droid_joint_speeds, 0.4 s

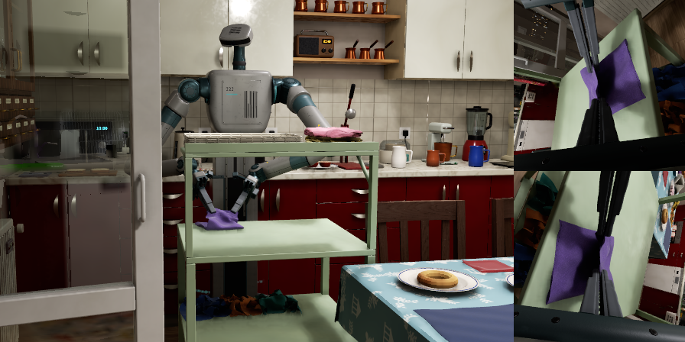R joints -4 36 -27 125 -163 53 -62, 514 -189 861, 67 34 -66, 66 12 74, 3. L joints 60 16 -122 112 -19 -67 41, 499 -98 857, 67 -53 -51, -66 -11 -74, 2. Torso joints 839. Base. Camera 2793 -467 1301, -97 20 -12, 20 98 1

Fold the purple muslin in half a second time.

[-0.31, -0.14, 0.24, -0.01, 0.01, -0.24, -0.30, 0.99, -0.14, -0.08, -0.05, -0.05, -0.15, -0.18, -0.03, 1.00, -0.001, 0.000, 0.000, 0.000]
